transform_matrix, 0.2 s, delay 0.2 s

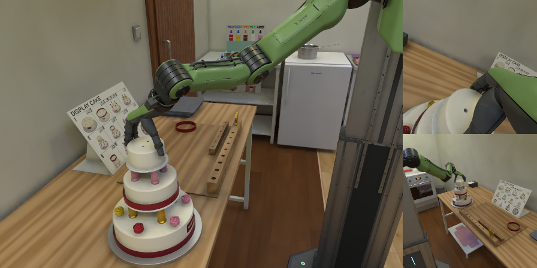R 490 -609 296, 3 -1 -100, -14 -99 1, 96, tips 15 -15 122, 21 104 125, 3 101 126, -12 100 122. Base. Camera 1059 -153 676, -81 -40 -44, -43 90 -3
matrix: 0.990 -0.139 0.031 0.490 -0.139 -0.990 -0.012 -0.609 0.032 0.008 -0.999 0.296; gripper: 0.096; thumb: 0.015 -0.015 0.122; index: 0.021 0.104 0.125; middle: 0.003 0.101 0.126; ring: -0.012 0.100 0.122
base: 0.000 0.000 0.000

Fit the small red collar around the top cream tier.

matrix: 0.987 -0.157 0.030 0.490 -0.157 -0.988 -0.013 -0.610 0.032 0.008 -0.999 0.309; thumb: 0.013 -0.024 0.116; index: 0.020 0.118 0.117; middle: 0.004 0.118 0.118; ring: -0.012 0.119 0.115
